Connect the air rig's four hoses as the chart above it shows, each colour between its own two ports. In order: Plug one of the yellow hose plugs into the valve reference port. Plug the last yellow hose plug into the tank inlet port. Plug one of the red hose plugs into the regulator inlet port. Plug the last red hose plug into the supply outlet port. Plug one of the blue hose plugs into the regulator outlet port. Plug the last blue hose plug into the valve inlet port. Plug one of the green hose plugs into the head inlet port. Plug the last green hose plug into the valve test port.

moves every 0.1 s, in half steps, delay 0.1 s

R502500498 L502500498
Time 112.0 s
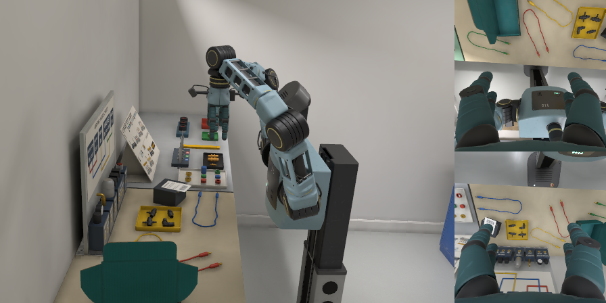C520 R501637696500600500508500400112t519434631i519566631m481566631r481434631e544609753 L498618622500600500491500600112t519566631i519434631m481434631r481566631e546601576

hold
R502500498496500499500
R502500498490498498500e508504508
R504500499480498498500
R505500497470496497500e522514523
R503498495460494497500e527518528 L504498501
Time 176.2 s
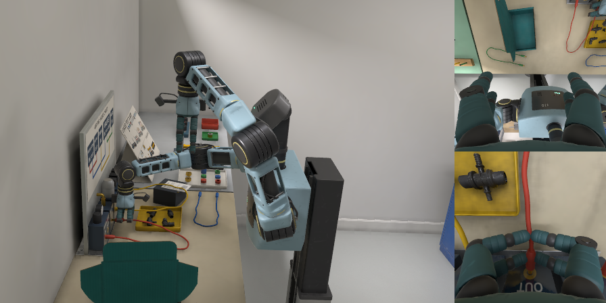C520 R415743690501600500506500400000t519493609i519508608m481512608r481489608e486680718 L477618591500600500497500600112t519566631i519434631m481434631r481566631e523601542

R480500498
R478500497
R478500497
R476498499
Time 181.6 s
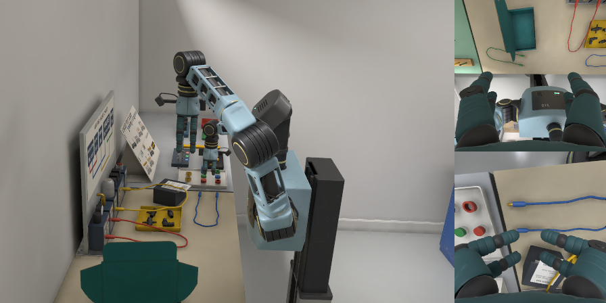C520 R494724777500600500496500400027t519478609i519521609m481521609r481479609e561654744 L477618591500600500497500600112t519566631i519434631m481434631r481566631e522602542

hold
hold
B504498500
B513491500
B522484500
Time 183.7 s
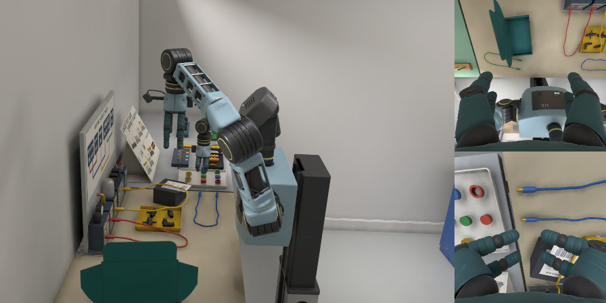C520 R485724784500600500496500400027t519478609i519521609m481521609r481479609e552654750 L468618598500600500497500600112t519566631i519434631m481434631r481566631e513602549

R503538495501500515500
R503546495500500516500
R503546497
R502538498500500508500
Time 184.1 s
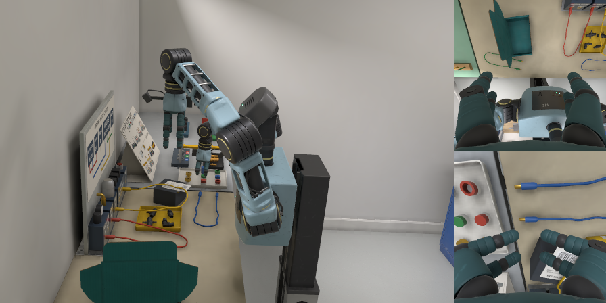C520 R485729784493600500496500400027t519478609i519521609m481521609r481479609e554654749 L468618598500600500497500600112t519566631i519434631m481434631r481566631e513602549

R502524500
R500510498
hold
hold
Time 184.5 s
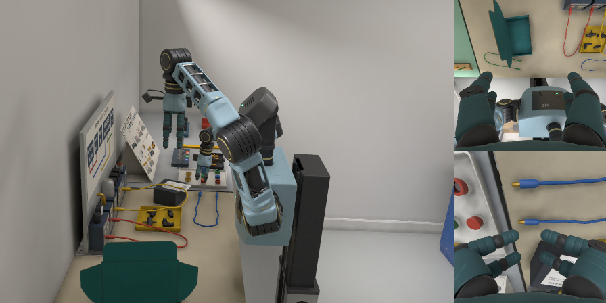C520 R484735784490600500496500400027t519478609i519521609m481521609r481479609e554655750 L468618598500600500497500600112t519566631i519434631m481434631r481566631e513602549

hold
R502498498
R502508498t500505500i500495500m500495500r500505500
R502524498
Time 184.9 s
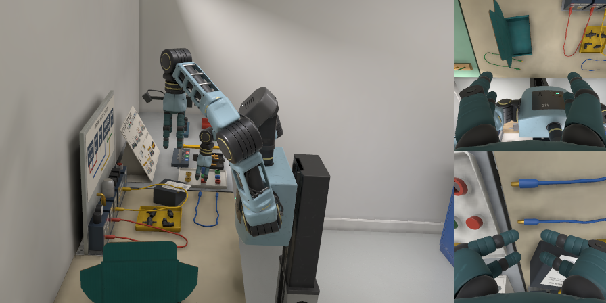C520 R484735784490599500496500400026t519479609i519521609m481521609r481479609e554655750 L468618598500600500497500600112t519566631i519434631m481434631r481566631e513602549

R502538498t500505500i500495500m500495500r500505500
R502550498t500503498i500496498m500496498r500504498
R503554497t500508495i500489493m500489493r500511493
R503556497t500503499i500496498m500496498r500504498
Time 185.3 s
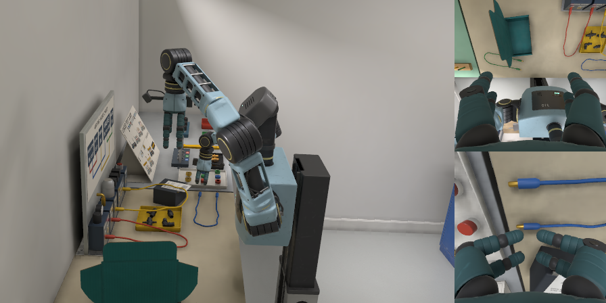C520 R484740784490599500496500400016t519484609i519516609m481516609r481484609e552656750 L468618598500600500497500600112t519566631i519434631m481434631r481566631e513602549

R502558498t500499502i500502502m500502502r500499502
R502558498
R511550498
R523538497r500498501
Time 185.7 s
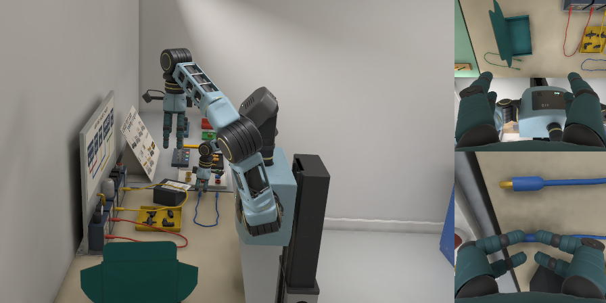C520 R484751784490600500496500400012t519486609i519514608m481514609r481486608e548658752 L468618598500600500497500600112t519566631i519434631m481434631r481566631e513602549

R538522496
R550510495
R552502495
R550500497
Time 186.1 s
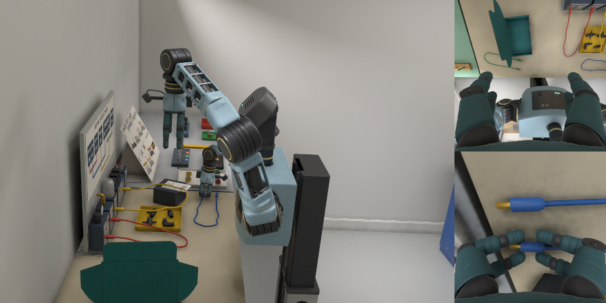C520 R489755784490599500496500400014t519485609i519515609m481515609r481485609e550657751 L468618598500600500497500600112t519566631i519434631m481434631r481566631e513602549

R533496497t500493500i500506500m500506500r500494500
R517492498
R504484499
R500476498r500497500e511502496
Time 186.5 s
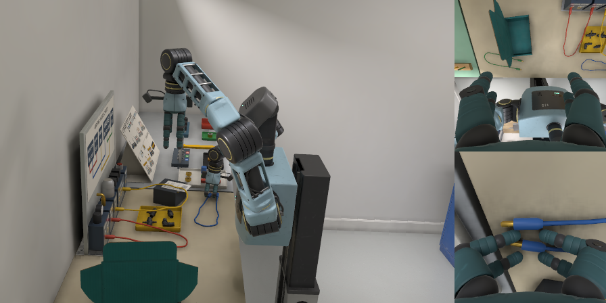C520 R495755784490599500496500400022t519480609i519519609m481519609r481481609e554656750 L468618598500600500497500600112t519566631i519434631m481434631r481566631e513602549

R500474498
hold
hold
hold
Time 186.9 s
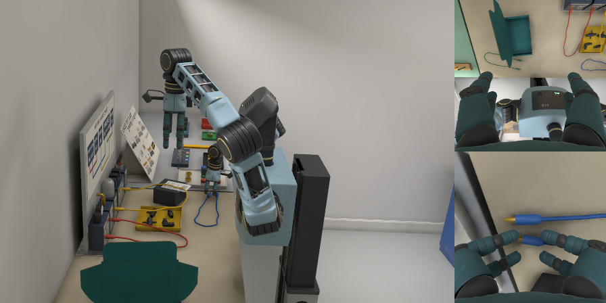C520 R495752784490599500496500400026t519478609i519521609m481521609r481479609e555655749 L468618598500600500497500600112t519566631i519434631m481434631r481566631e513602549

hold
R500478498
R500452498
R502416498
R502390498
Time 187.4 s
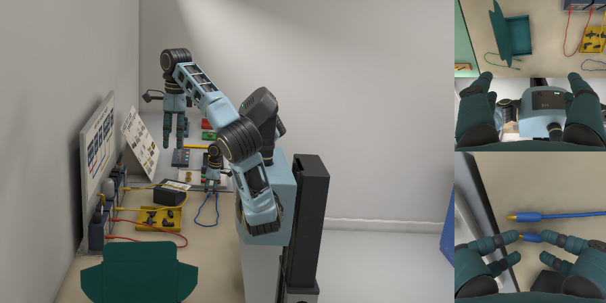C520 R495749784490599500496500400026t519478609i519521609m481521609r481478609e557655748 L468618598500600500497500600112t519566631i519434631m481434631r481566631e513602549

R502368498
R500360498
R501366496
R501382496
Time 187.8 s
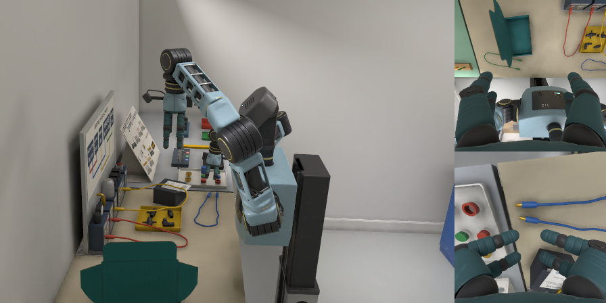C520 R495729784490599501496500400026t519478609i519521609m481521609r481478609e562650745 L468618598500600500497500600112t519566631i519434631m481434631r481566631e513602549

R503406497
R502430498
R502456498
hold
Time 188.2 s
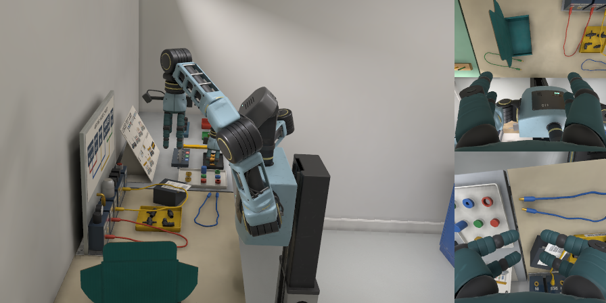C520 R495714784490599501496500400026t519478609i519521609m481521609r481478609e565647742 L468618598500600500497500600112t519566631i519434631m481434631r481566631e513602549

hold
hold
hold
hold
hold
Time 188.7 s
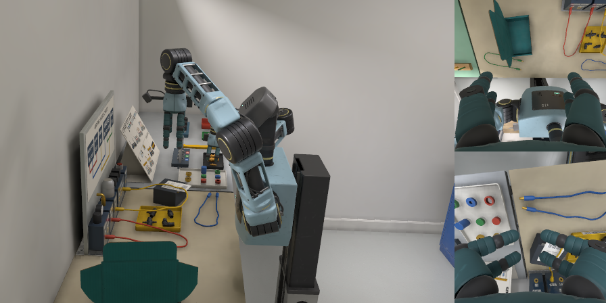C520 R495710784490599500496500400026t519478609i519521609m481521609r481478609e565646742 L468618598500600500497500600112t519566631i519434631m481434631r481566631e513602549

hold
R501498496
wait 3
R502498498e502510502
Re505528505
Re508552508
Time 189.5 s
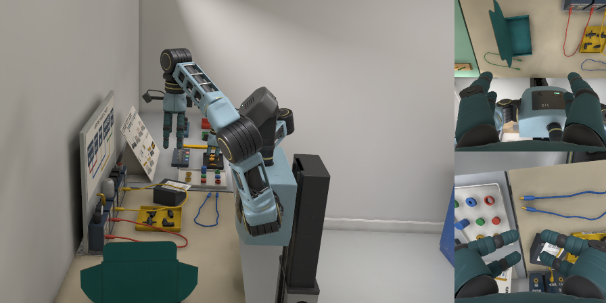C520 R495710783490600500496500400026t519478609i519521609m481521609r481478609e565647742 L468618598500600500497500600112t519566631i519434631m481434631r481566631e513602549

Re506562510
Re504568509
Re500568508
Re498564508
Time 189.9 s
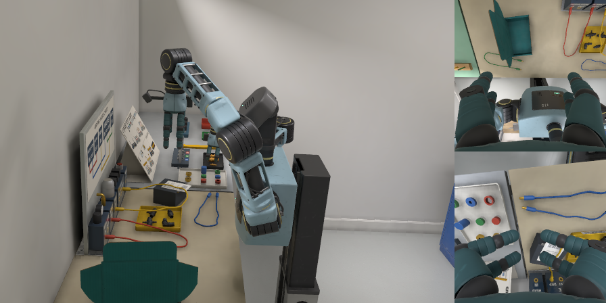C520 R495710784490599500496500400026t519478609i519521609m481521609r481478609e566655744 L468618598500600500497500600112t519566631i519434631m481434631r481566631e513602549

hold
hold
hold
hold
